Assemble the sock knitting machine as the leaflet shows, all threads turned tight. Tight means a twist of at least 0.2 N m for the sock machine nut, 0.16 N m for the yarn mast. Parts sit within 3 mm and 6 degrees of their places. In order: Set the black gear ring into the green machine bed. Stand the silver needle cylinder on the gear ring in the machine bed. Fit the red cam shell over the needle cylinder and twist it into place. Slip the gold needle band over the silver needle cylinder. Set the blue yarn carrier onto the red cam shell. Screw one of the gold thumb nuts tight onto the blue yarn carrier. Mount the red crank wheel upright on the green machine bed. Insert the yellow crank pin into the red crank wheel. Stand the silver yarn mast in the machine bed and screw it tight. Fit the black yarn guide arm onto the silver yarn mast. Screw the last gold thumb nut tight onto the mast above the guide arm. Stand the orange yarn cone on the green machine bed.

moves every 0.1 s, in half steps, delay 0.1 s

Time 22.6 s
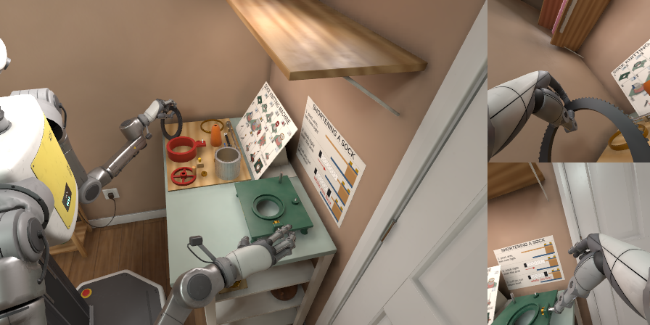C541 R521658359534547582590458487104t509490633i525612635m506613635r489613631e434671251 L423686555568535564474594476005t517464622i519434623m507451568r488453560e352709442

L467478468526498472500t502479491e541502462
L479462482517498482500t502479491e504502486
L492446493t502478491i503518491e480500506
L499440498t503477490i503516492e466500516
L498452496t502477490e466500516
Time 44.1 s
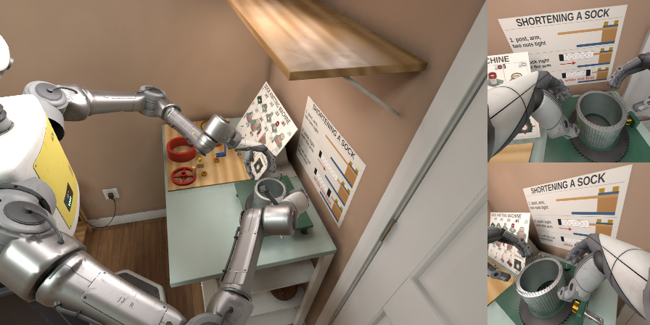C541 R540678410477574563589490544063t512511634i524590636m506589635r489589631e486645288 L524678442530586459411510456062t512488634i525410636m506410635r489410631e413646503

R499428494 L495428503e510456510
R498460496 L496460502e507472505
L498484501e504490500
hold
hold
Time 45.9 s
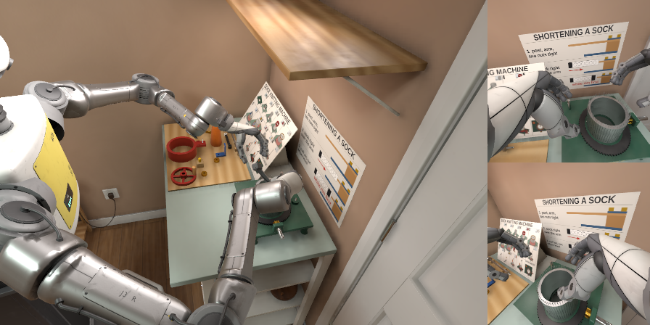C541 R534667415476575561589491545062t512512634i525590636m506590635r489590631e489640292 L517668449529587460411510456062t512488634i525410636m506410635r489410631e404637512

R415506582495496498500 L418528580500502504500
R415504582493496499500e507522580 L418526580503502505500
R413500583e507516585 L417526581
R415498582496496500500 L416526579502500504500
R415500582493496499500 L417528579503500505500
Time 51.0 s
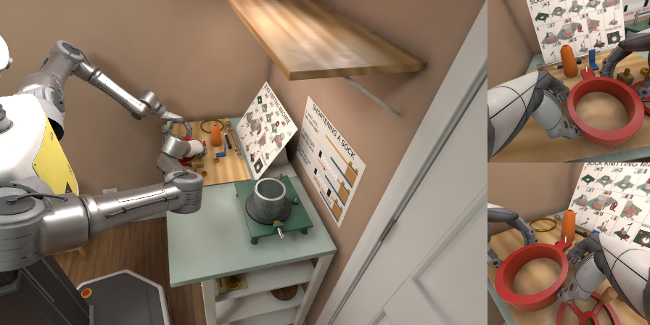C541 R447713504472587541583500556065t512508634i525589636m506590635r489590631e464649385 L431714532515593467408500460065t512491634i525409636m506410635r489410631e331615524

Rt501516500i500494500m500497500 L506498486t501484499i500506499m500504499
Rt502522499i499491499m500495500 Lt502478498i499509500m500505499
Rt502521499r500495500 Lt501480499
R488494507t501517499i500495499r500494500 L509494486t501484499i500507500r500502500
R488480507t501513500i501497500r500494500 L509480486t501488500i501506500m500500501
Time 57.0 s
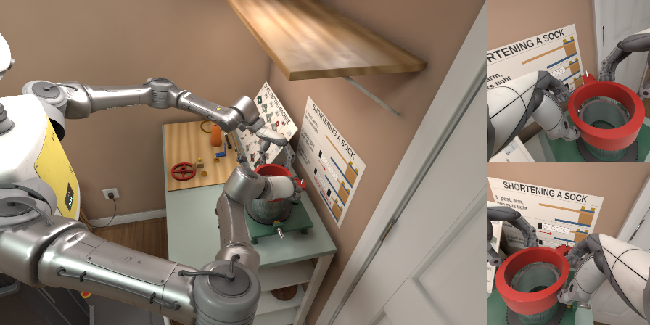C541 R536671409510588547598484509065t511506634i524588635m506587635r489583631e495614296 L536672441511592463402516512063t512493634i524411636m506414635r489415631e424634499

R495508512t501512500m500499500 L498508483t501490500i501501500
R495524512t501512500 L498524483i500502500
R495532512t501512500 L498532483t501488500
R495532512e501530515 L499534485t501487500i500503500
R495532512e501532520 L498532483t501487500
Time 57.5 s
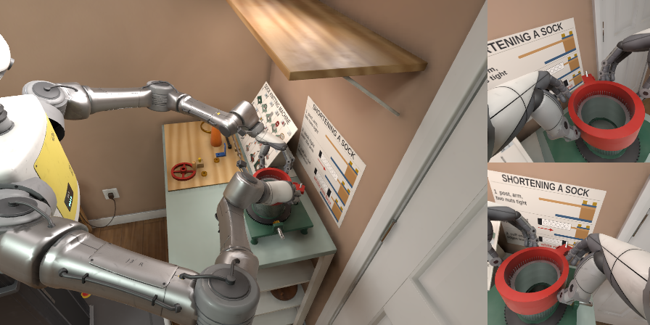C541 R536677409510588547598484509065t511506634i524588635m506586635r489583631e495618296 L536677441511592463402516512064t511493634i524412636m506413635r489415631e424637498

R495532512t501511500m500501500e501532518 L498532483t501486500
R495532512t501510500e501532518 L498532483t501486500
R495530512e500532516 L499532485t501487500
R495532512e500534521 L499534485t501486499m500501500
R495530512t501511500e499534519 L499532485t501486499
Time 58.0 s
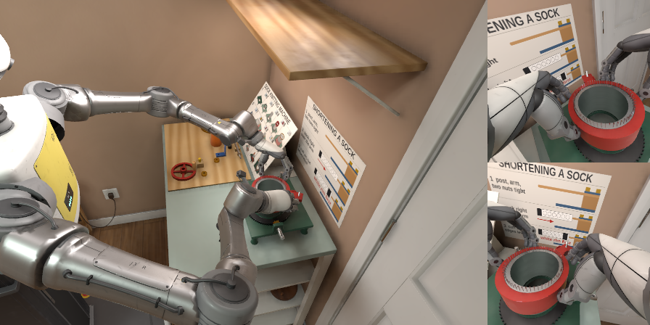C541 R536687409510588547598484508065t511506634i524588635m506587635r489583631e495624297 L536687441511592463402516512064t511493634i524412636m506413635r489415631e423642496

R495532512e498534517 L499532485t501486499i501504499
R495530512e497534515 L499530485t501487500i501503500
R495524512e498528517 L498524483t501489500m500499500
R493514513e499522514 L498516483t501490500i500501500
Re500512513 Lt501491500
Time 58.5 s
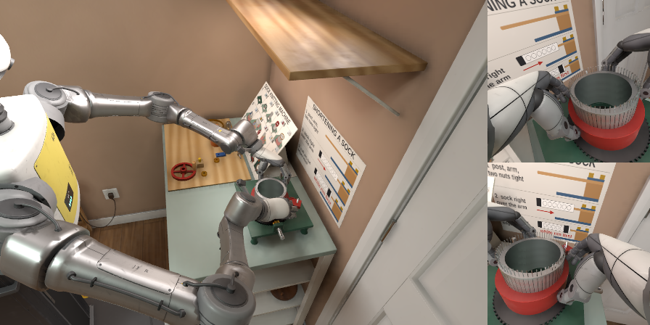C541 R536695409510588547598484508065t511506634i524588635m506587635r489583631e494631298 L536696441511592463402516512063t512492634i524411636m506414635r489415631e423647494

R493496513 Lt501490500
L499498485t501489500i500502500
Lt501489500i500503500
R495496512t501511500 Lt501489500
R493494504t501508500i501500500m500502500r500503500 L496496493t501492500i501500500m500498500r499497500
R491494496t500503500i501504500m500506500r500509500 L494496501t500498500i501496500m500494500r499492500
R492492489t500499500i500507500m500509500r500513500 L491494509t500502500i501493500m500491501r500489500
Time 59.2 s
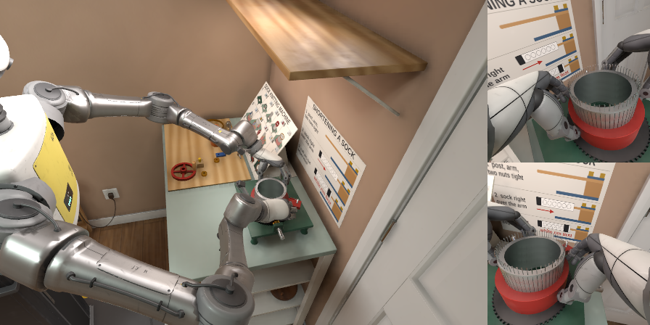C541 R536696409510587548598484508065t511507633i524589635m506587635r489583631e493632298 L536696441511592462402516512064t512492634i524411635m506413635r489415631e423647494

R491488484502502499500i500506500r500511500 L490490515i500494500r500491500
R493472483t500497500 L491472516t499503500
R494450485e503464485 L493450513
R498422488e507442487 L497420511e508450519
R497404490e506434486 L495404507
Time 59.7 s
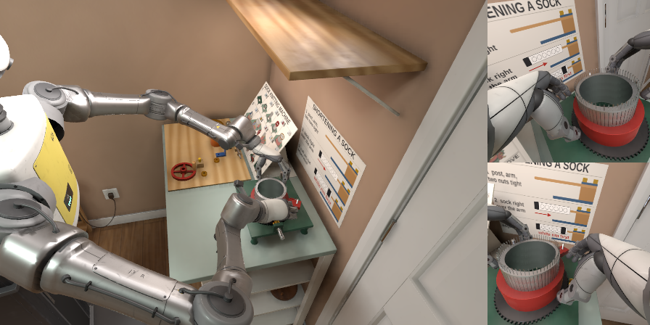C541 R534691406511587549598484507074t511506634i525596635m506596635r489597632e493628294 L535691444511592462402517510074t511494634i525404635m506404636r489404631e421645497

R496408493e505438493 L494408506
R495430496 L495430503
R497460499 L497458504
hold
hold
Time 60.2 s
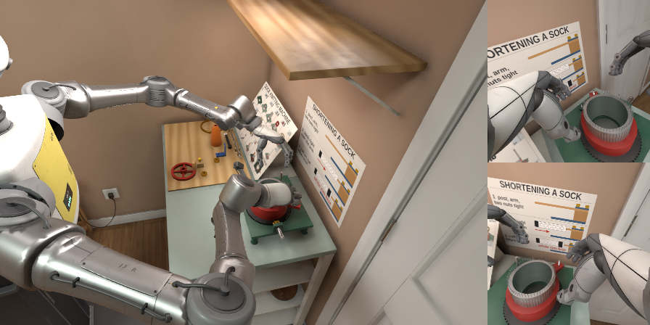C541 R534672404511587548598484507075t511506633i525596635m506596635r489597632e494615291 L534673446512592462402517510074t511494634i525404635m506404636r488403631e421634502

hold
hold
hold
hold
R496498500 L496496502
hold
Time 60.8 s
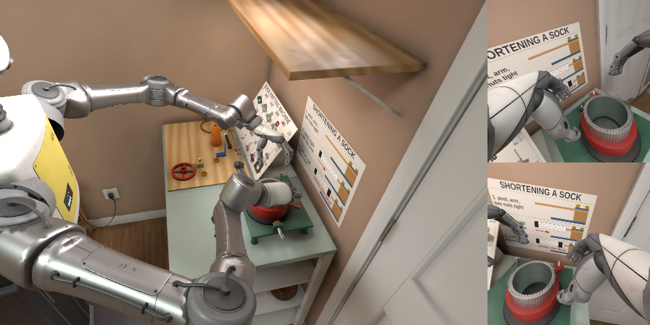C541 R534672404511587548598484507075t511506633i525596635m506596635r489597632e494615291 L534673446511592462402517511074t511494634i525404635m506404636r488403631e421634502

hold
L496498500
hold
R498498501i500501500
Rt499496501i500505501m500503500r499492499
Rt498491501i501511501m500508501r499469490
Rt498487500i500510501m500513501r500450464
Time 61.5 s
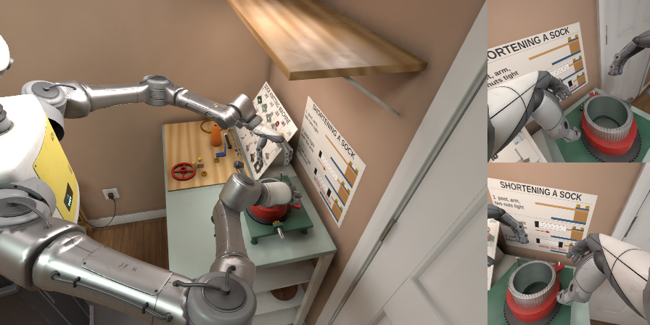C541 R534672404511587548598484507080t511503634i525600636m506598635r488592631e494615291 L534672446511592462402517511074t511494634i525404635m506404636r488403631e421634502

Rt498489499i500509499m500513500r501457448
Ri500505498r501481455
Rr501496476
Rr501500491
hold
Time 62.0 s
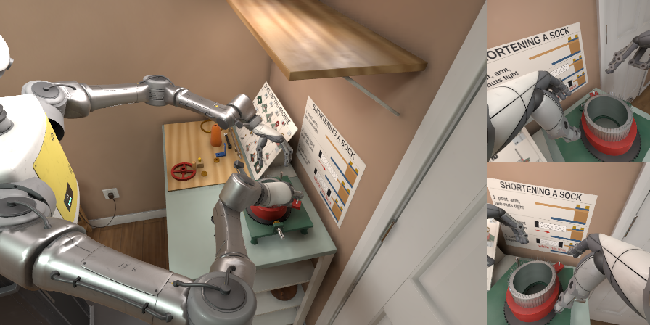C541 R534672404511587548598484507104t509490633i525609636m506612636r489544575e494615291 L534672446511592462402517511074t511494634i525404635m506404636r488403631e421634502

R507496510495496498500t501505501i501501500m500497500 L492490511
R525494525484488500500t501509501i501498499m500493500 L484476534
R540492540475482500500t502511501i500494499m500490500 L475462559
R545492546471480502500t502510500i500492499m500490500 L469452573
R545494546470480500500t502509500i500492500m500490500e516444585 L466446580
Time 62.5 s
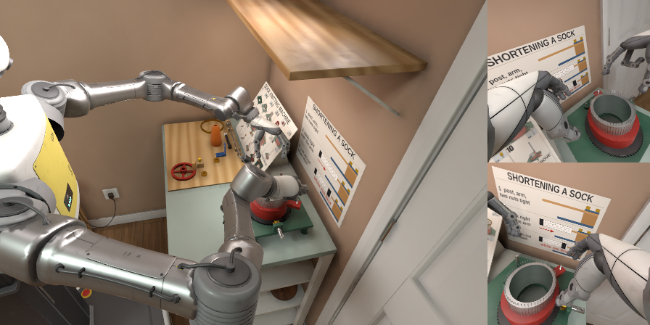C541 R540672409507592538597486518087t510500634i526603636m506604635r490543572e496611297 L531667454512592462402517510074t511494634i525404635m506404636r488403631e417631506

R546494543470480500500t502509500i500491500m500489500e513450591 L465446578
R546496543470480500500t502510500i500490500m500489500e508458595 L465446578
R546500543470480500500t502510500i500490500m500489500e504470600 L467446577
R543512543472480499500t502509500i500490500m500489500e500484602 L472452570
R540528540474482498500t501509500i500489500m500489500e497504599 L476460556
